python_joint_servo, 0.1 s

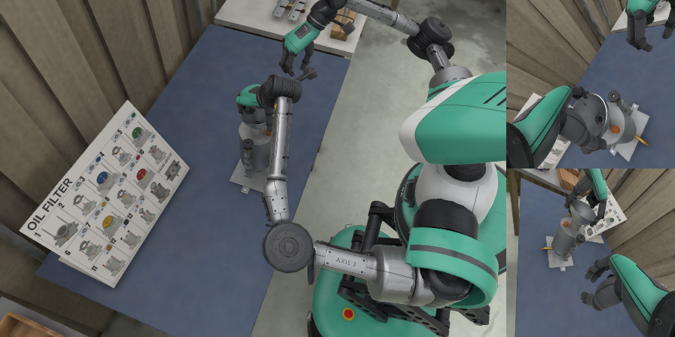R joints 85 72 -50 101 104 -80 -21, 515 -292 1022, -1 1 -100, 65 76 0, 26, tips 15 26 125, 23 67 125, 6 68 126, -10 40 66, -21 39 59. L joints 105 17 -72 90 68 -82 41, 553 -71 1032, 0 2 -100, -87 50 1, 80, tips 15 3 125, 23 -94 124, 6 -89 126, -10 -43 56, -22 -41 51. Torso joints 183. Base. Camera 320 528 1810, 20 -48 -85, -93 -38 -1
right.servo_j([1.487, 1.261, -0.881, 1.761, 1.810, -1.392, -0.359])
right.gripper.move(0.026)
right.move_thumb(0.015, 0.026, 0.125)
right.move_index(0.023, 0.067, 0.125)
right.move_middle(0.006, 0.068, 0.126)
right.move_ring(-0.010, 0.040, 0.066)
right.move_little(-0.021, 0.039, 0.059)
left.servo_j([1.826, 0.294, -1.250, 1.564, 1.184, -1.439, 0.716])
left.gripper.move(0.080)
left.move_thumb(0.015, 0.003, 0.125)
left.move_index(0.023, -0.094, 0.124)
left.move_middle(0.006, -0.089, 0.126)
left.move_ring(-0.010, -0.043, 0.056)
left.move_little(-0.022, -0.041, 0.051)
torso.move(0.183)
base.move(0.000, 0.000, 0.000)

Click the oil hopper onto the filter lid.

right.servo_j([1.487, 1.257, -0.882, 1.756, 1.809, -1.393, -0.361])
right.move_index(0.023, 0.066, 0.125)
right.move_ring(-0.010, 0.040, 0.065)
right.move_little(-0.021, 0.039, 0.060)
left.servo_j([1.809, 0.294, -1.260, 1.565, 1.172, -1.427, 0.719])
left.gripper.move(0.064)
left.move_thumb(0.016, -0.020, 0.127)
left.move_index(0.022, -0.078, 0.125)
left.move_middle(0.006, -0.082, 0.125)
left.move_ring(-0.011, -0.042, 0.056)
left.move_little(-0.021, -0.041, 0.052)
